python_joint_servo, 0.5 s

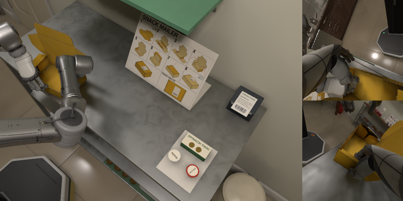R joints 48 37 -64 89 86 -61 -54, 585 -97 871, 2 -8 -100, -22 97 -8, 4, tips 17 42 133, 25 62 134, 7 62 134, -11 62 131. L joints 69 38 -84 122 69 -55 -26, 475 -28 1003, 29 8 -95, 50 84 22, 59, tips 13 -15 134, 24 -89 136, 6 -92 135, -11 -91 131. Torso joints 872. Base. Camera 277 -821 1872, 41 33 -85, 62 -78 0
right.servo_j([0.846, 0.649, -1.113, 1.555, 1.497, -1.064, -0.939])
right.gripper.move(0.004)
right.move_thumb(0.017, 0.042, 0.133)
right.move_index(0.025, 0.062, 0.134)
right.move_middle(0.007, 0.062, 0.134)
right.move_ring(-0.011, 0.062, 0.131)
left.servo_j([1.208, 0.664, -1.465, 2.137, 1.208, -0.967, -0.461])
left.gripper.move(0.059)
left.move_thumb(0.013, -0.015, 0.134)
left.move_index(0.024, -0.089, 0.136)
left.move_middle(0.006, -0.092, 0.135)
left.move_ring(-0.011, -0.091, 0.131)
torso.move(0.872)
base.move(0.000, 0.000, 0.000)

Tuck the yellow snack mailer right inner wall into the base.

right.servo_j([0.843, 0.646, -1.116, 1.547, 1.494, -1.062, -0.943])
right.gripper.move(0.000)
right.move_thumb(0.021, 0.068, 0.121)
right.move_index(0.022, 0.048, 0.128)
right.move_middle(0.006, 0.054, 0.131)
right.move_ring(-0.011, 0.060, 0.130)
left.servo_j([1.213, 0.412, -1.553, 1.842, 1.194, -0.845, -0.869])
left.gripper.move(0.060)
left.move_thumb(0.012, -0.012, 0.134)
left.move_index(0.024, -0.089, 0.135)
left.move_middle(0.006, -0.088, 0.135)
left.move_ring(-0.011, -0.089, 0.131)
torso.move(0.873)
